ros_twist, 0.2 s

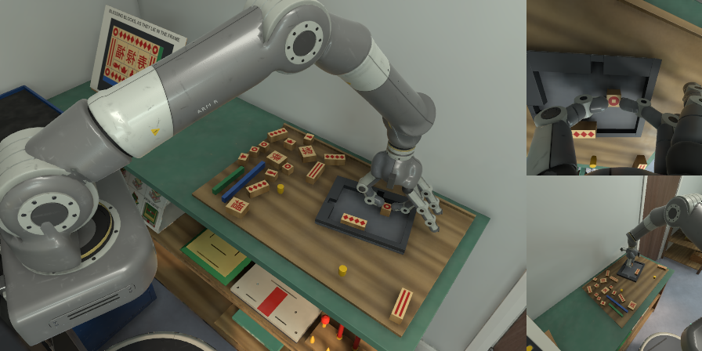R 737 -29 41, 3 -4 -100, 58 -82 5, 16, tips 0 -22 158, 30 116 164, 0 18 160, -30 116 164. Camera 124 -485 805, 36 64 -68, 87 -49 0

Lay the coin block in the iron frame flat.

twist: {linear: {x: 0.000, y: 0.000, z: 0.059}, angular: {x: 0.00, y: 0.00, z: 0.00}}
gripper: {position: 0.002}
thumb: {thumb_x: 0.000, thumb_y: 0.000, thumb_z: 0.000}
index: {index_x: 0.000, index_y: -0.016, index_z: 0.011}
middle: {middle_x: 0.000, middle_y: 0.000, middle_z: 0.000}
ring: {ring_x: 0.000, ring_y: -0.020, ring_z: 0.015}
